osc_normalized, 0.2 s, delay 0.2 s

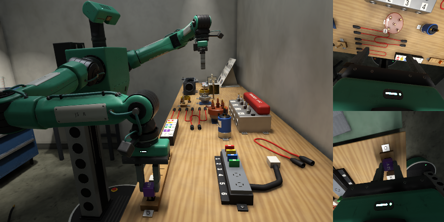R 443 -672 52, 0 0 -100, -100 0 0, 27. L 589 18 296, 0 0 -100, 0 -100 0, 110. Base. Camera 581 -1149 377, -16 95 -26, 99 15 -7

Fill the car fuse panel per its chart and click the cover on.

[0.138, 0.052, 0.114, 0.000, 0.000, 0.000, 1.00, 0.000, 0.000, 0.000, 0.000, 0.000, 0.000, -1.00, -0.001, 0.000, -0.002]
